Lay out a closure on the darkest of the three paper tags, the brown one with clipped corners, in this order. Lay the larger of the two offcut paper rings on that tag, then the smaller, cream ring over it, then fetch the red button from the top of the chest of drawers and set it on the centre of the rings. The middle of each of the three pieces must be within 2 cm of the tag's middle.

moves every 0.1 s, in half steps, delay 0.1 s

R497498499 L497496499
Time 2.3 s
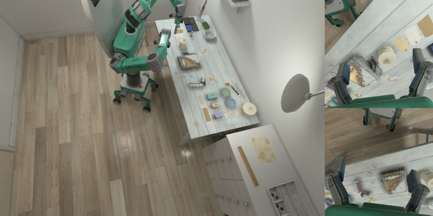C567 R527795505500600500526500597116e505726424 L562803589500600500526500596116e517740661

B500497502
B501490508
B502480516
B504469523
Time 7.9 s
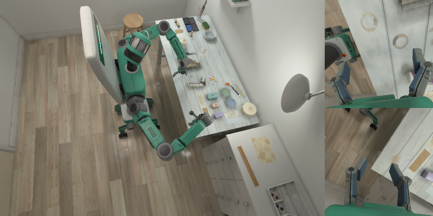C567 R584802344485597522583500556050e524759282 L572849480494600499597506522116e523756537

L500520500e506518493
L498504501
hold
hold
hold
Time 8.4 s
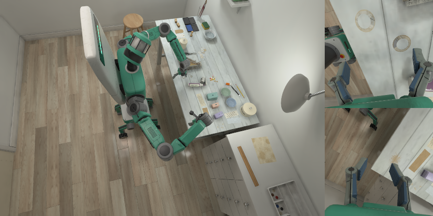C567 R584802344485597522583500556050e524759282 L573853480495600499597506523116e524759536

hold
R497496503 L496496501
R495494504 L495494504
hold
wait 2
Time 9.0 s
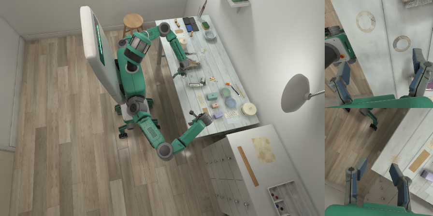C567 R584802345485597522583500556050e524759282 L572853480495600499597505523116e524759537

R498496501 L499512503
L500526504
L498530505499500498500
L500522504
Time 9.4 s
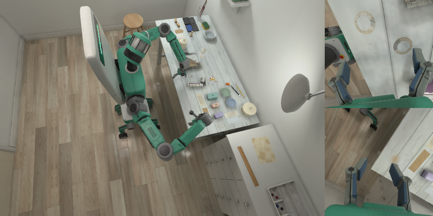C567 R584802344485597522583500556050e524759282 L572856480494600499597506523116e525761536

L497516503
L499512503
L498506501
L494506500
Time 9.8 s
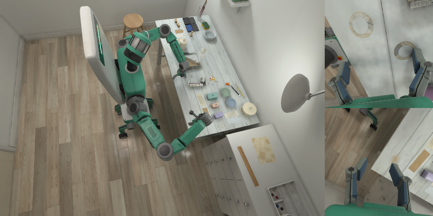C567 R584802344485597522583500556050e524759282 L573860481496600499597504523116e525762536

L475504497
L454504492e495502510
L439504487
L435504487
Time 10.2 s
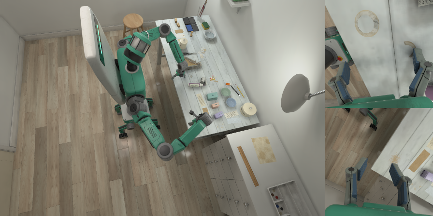C567 R584802344485596522583500556050e524759282 L569860480497600499597503523116e524761537

L436504488498500505500
L436504488e498500505
L435504487e498500505
L435504487e500500500
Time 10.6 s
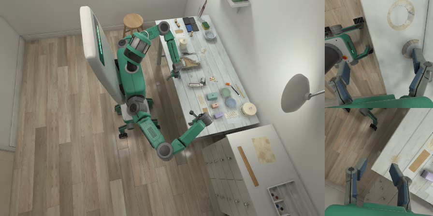C567 R584802344485596522583500556050e524759282 L557860477497600499597503523116e523758539

L440504489e500496496
L450504492e501500497
L468504495
hold
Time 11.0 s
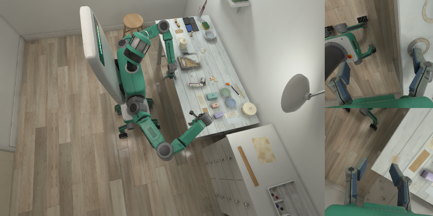C567 R584802344485596522583500556050e524758282 L544860474498600499597502523116e522755539

hold
hold
L496494500
L501486502
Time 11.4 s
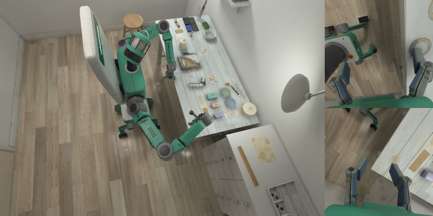C567 R584802344485597522583500556050e524759282 L544860474497600499597503523116e522755539

L517486506
L530490510
L530500510
L522506507
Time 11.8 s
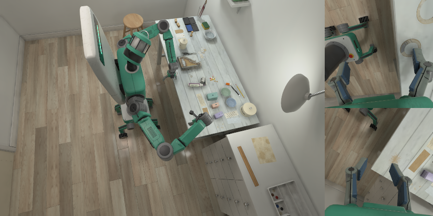C567 R584802344485597522583500556050e524759282 L548858475495600499597505523116e522755540

L510510505
L501510502e504514499
Le504514499
hold
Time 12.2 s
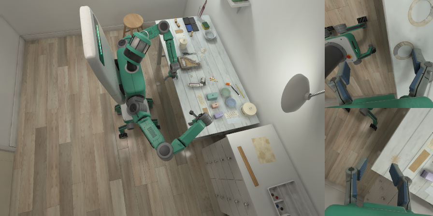C567 R583802344485597522583500556050e524759282 L551860476496600499597504523116e522756539

L485506499
L473504496
L466504494
L468504495
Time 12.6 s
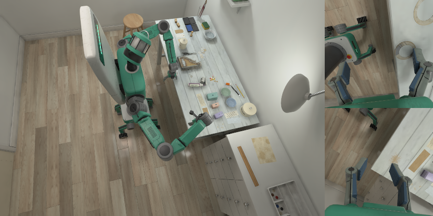C567 R584802344485597522583500556050e524759282 L548860475497600499597503523116e522756539

L478504498
hold
hold
L492490501
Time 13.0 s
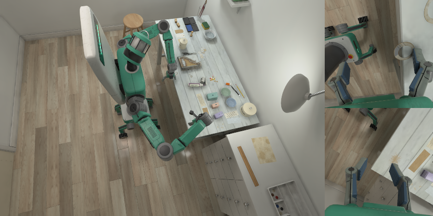C567 R584802344485597522583500556050e524759282 L546860475497600499597503523116e522755539

L492478501495500504500e492500514
L496478500487500499500e483506534
L496488500476500494500
L494494500469498493500
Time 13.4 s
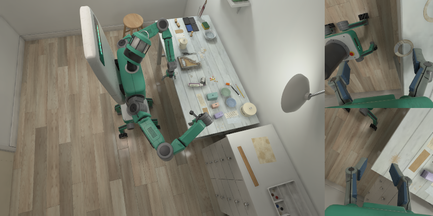C567 R584802344485596522583500556050e524759282 L545857474497600493597504522116e520754543

L494494500465498492500
L490492497464500490500
L489492498463500488500
L489492498462498489500e452544559
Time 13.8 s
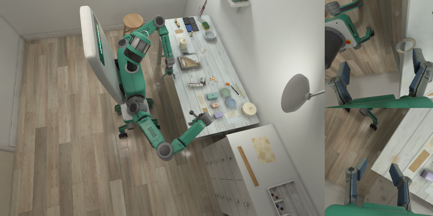C567 R584802344485596522583500556050e524759282 L543856474505593464598503522116e510761559

L489492500462498491500e451550555
L489492500464500490500e449552552
L489492498463500488500
L489494498464498490500
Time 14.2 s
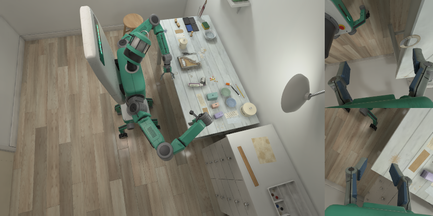C567 R584802344485597522583500556050e524759282 L541855473510582443598503522116e501768568

L491492499464498490500
L491492499463500488500
L491492499463500488500
L491494499462498491500
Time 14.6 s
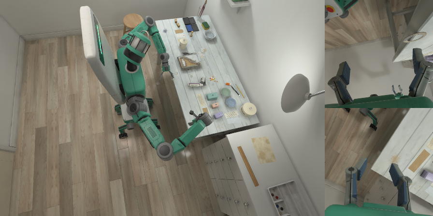C567 R584802344485596522583500556050e524759282 L540853473516563424598501522116e489781577

L491494499462498491500
L494494500463500488500
L496494501467498487495
L498498501485492484500
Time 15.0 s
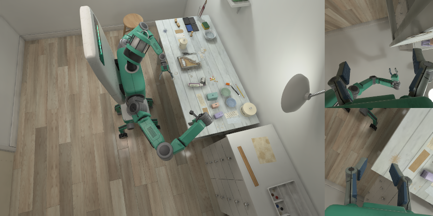C567 R584802344485596522583500556050e524759282 L539852473521537410597500523116e472804580

L498500501506488483489
L500498500517486483500
L502500499520486486500
L500496494516488487494
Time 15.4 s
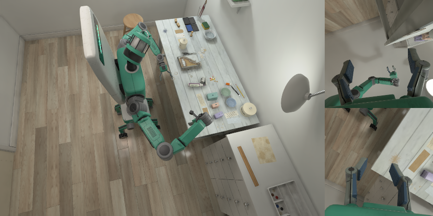C567 R584802344485597522583500556050e524759282 L539853473533540415594487531105e471801581

L498494490513492489500e585394482
L499498503513492491500e589384470
L501498508513490491500
L501500508515490490495
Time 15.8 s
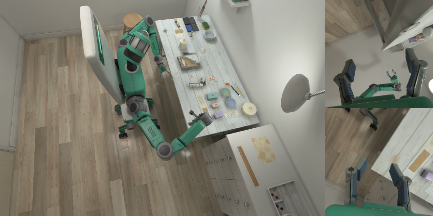C567 R584802344485597521583500556050e524759282 L540853473543545422590476536099e487780578

L502504506521486488500
L504504505526484484494
L506504504527482481500
L505502502527480481494
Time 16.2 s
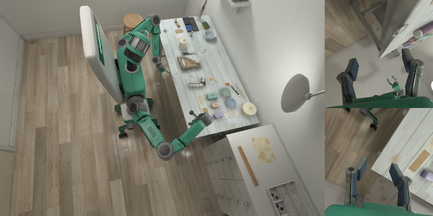C567 R584802344485597521583500556050e524759282 L541853474556551434583460540088e501764568

L503502503527480481500
L503504503527482481494
L505504502527482481500
L505502502527482481494
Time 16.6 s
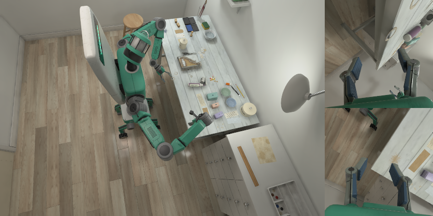C567 R584802344485597522583500556050e524759282 L542854475571553454570441540076e513760554

L504502500527482481500
L504502500527480481494
L505502502525480482500
L503502503525482482494
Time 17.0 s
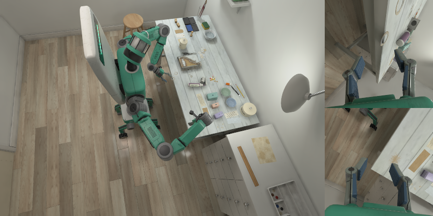C567 R584802344485597522583500556050e524759282 L544855475583549475555424535065e522765541

L503502503527482481500
L503502501527480481494
L504500500526480479500
L505500502526482479494
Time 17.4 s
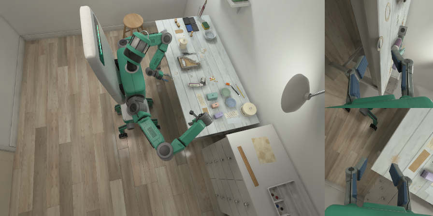C567 R584802344485597522583500556050e524759282 L545856476592540496540412525053e528773530

L503500503525482482500
L499504498522484485495e513534444
L491512488514490492500e521490376
L493508492511494496500e520436308
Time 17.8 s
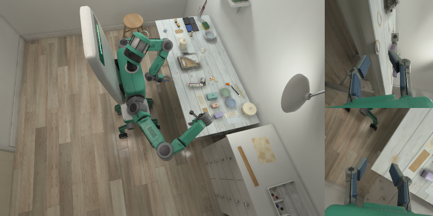C567 R584802345485597521583500556050e524759282 L546858475595528513526404512043e533781510

L503486507511492489500e500424305
L505482513508490488500e491462388
L502492510506490493500e495496465
L503500507507492495500e501512502
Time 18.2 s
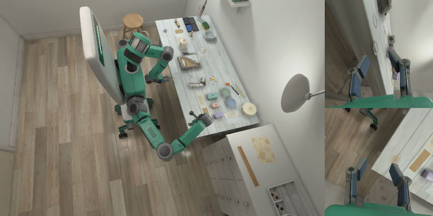C567 R584802344485596522583500556050e524758282 L547856476596520519519402507043e533772484

L509504507505496496500e501518515
L512506504504498499500e502512516
L508502503502498499500
hold
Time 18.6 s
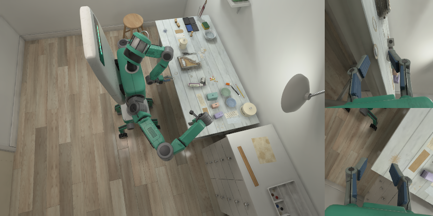C567 R584802345485597521583500556050e525758282 L549857477596517522517402504043e533774486

hold
hold
L508504503500500500487e503500507
Re503502501 L517510504500500500484e503508518
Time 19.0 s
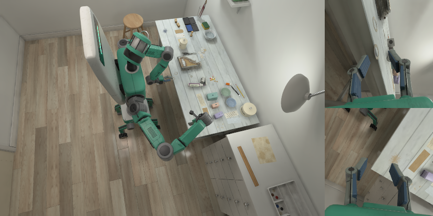C567 R584802344485597522583500556050e524759282 L550858477596517523517402504042e533775487

L517510506e503508525
L513504506e502506521
Le501504513
hold
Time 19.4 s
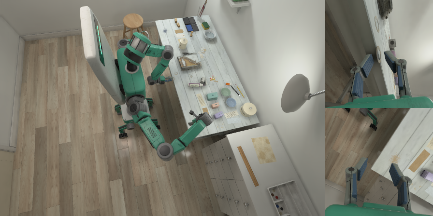C567 R584802344485597522583500556050e525759282 L553860478596517523517401504026e533777491

hold
L498498501500500500474
hold
hold
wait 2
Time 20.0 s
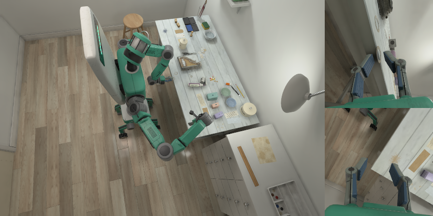C567 R584802344485597522583500556050e525759282 L553860478596517523517402504004e533777492

hold
hold
hold
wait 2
L498494501
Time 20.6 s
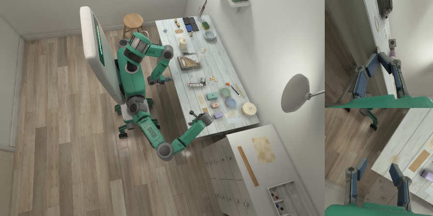C567 R584802344485597522583500556050e525759282 L553860478596517523517402504001e533777492

L498480501
L499462503
L506450504
L513446506
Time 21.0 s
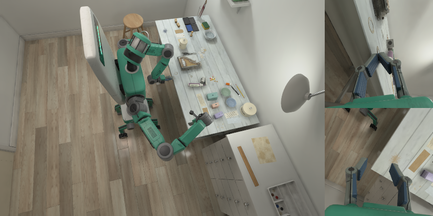C567 R584802344485597522583500556050e525759282 L553853478596518523517402504001e533770492

L519458505
L522474507
L515488505
hold
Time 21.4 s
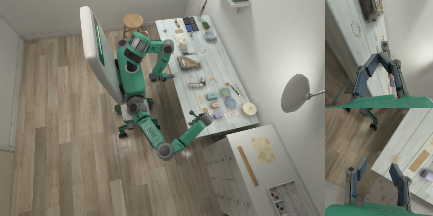C567 R584802344485597522583500556050e525759282 L557847479596517523517402504001e533763494

hold
hold
L503484520499500503500
L512470542497500508500
L521456565496502512500e483416560
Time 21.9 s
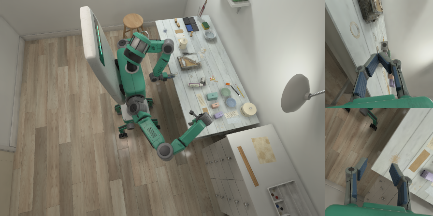C567 R584802344485596522583500556050e525759282 L559845482596519523518402504001e532757498

L525448582497502514500e470406574
L523446594496500512500e461404577
L517452600496498512500e455414573
L509462602496496512500e452426570
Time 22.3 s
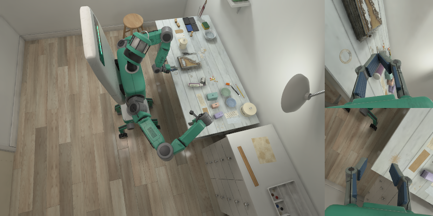C567 R584802344485597522583500556050e524759282 L564835499593529522528404507001e524737514

L505472601496492512500e452438566
L500480601494484513500e453450557
L495484598492476514500e457458549
L492488602494474513500e459468548
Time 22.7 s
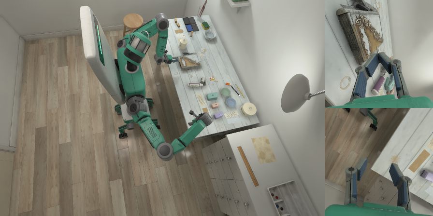C567 R584802345485597522583500556050e524759282 L565830521588538528536408513001e514726527

L490490609495478510500
L490492613495480508500
L490490613495480508500e455478545
L490488613495480508500e456482541
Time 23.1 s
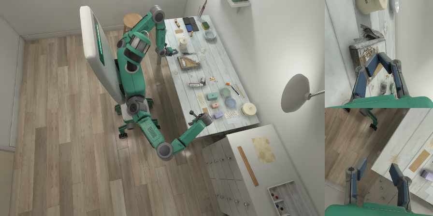C567 R584802344485597522583500556050e524759282 L564828545579546540540411523001e504721539

L489488611495480508500e460484535
L489490611495482508500e466486528
L490490613495480510500e474490521
L492492612494478511500e483494511
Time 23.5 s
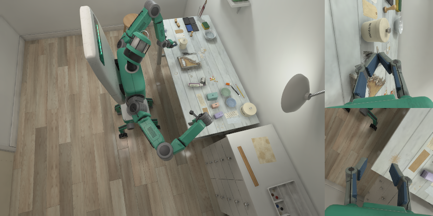C567 R584802344485597522583500556050e524759282 L562827566571552547541415531001e497718545

L493492610494476511500e494498502
L498498610495476510500e507508502
L504502610495480508500
L512512609498488505500
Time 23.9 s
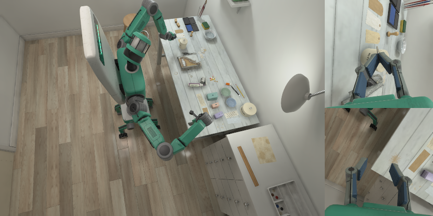C567 R584802344485597522583500556050e524759282 L562826593557560556542420543001e495719548

L519520606
L527528603500500500500
L532534599
L539538594e519584544
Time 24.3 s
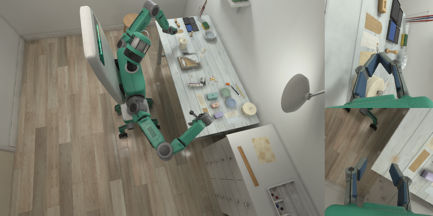C567 R584802344485597522583500556050e524759282 L566831613553562558542421546001e497727554

L541540589e521590537
L537538578e523590527
L532534565e521584520
L526528550e516574513
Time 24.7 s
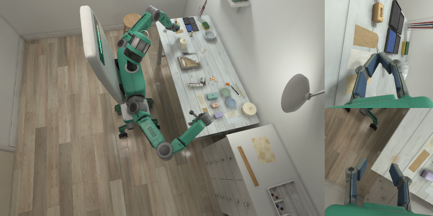C567 R584802345485597521583500556050e524759282 L576840634553562557542422546001e502749563

L523526538
L520528529
L519524521
L511514511
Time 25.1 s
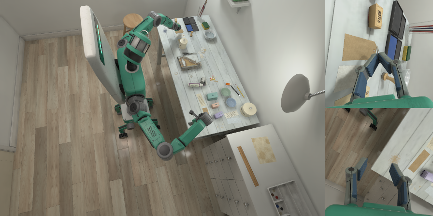C567 R584802345485597522583500556050e524759282 L581847643553562557542422546001e505762564

hold
L497498497
hold
hold
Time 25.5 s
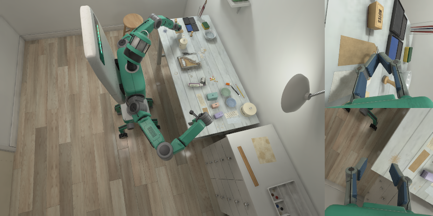C567 R584802345485597521583500556050e524759282 L582848644554562558542421545001e505763564

hold
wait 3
L493506498
L489516500
L487520501
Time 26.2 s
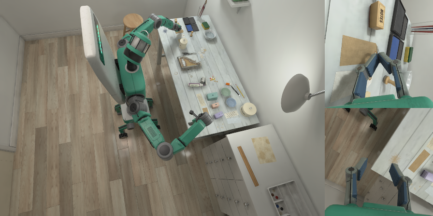C567 R584802345485597522583500556050e524759282 L581850643554562558542421546001e504764565

L489518500502500499510
L493510498502500499508
hold
hold
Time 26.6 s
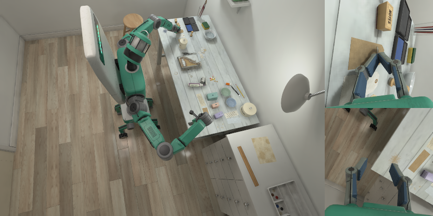C567 R584802345485597521583500556050e524759282 L580853644554561558542421545008e504766566

hold
hold
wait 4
L496496500
L491490493
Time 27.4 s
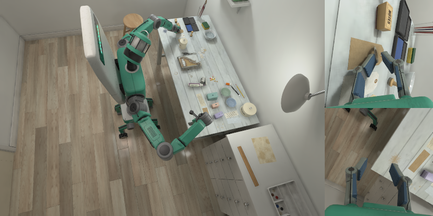C567 R584802345485597521583500556050e524759282 L580853644554561558541421545014e503766566

L486482486500500500503
L485476484
L486472486500500500518
L487460488
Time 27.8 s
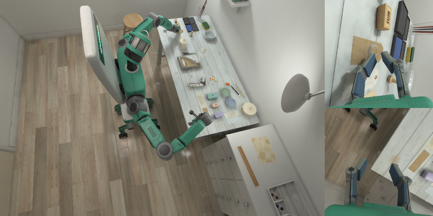C567 R584802345485597521583500556050e524759282 L578850641554561558541421545014e502761566

L487448490500500500526
L489450489
L492462490
L496478495
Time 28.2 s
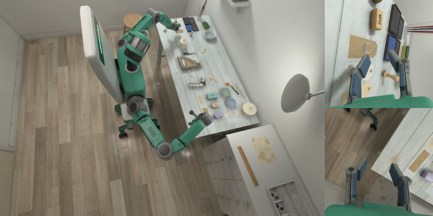C567 R584802345485597521583500556050e524759282 L576841639554561558541421545040e500751565

L497490499
hold
hold
L483478496
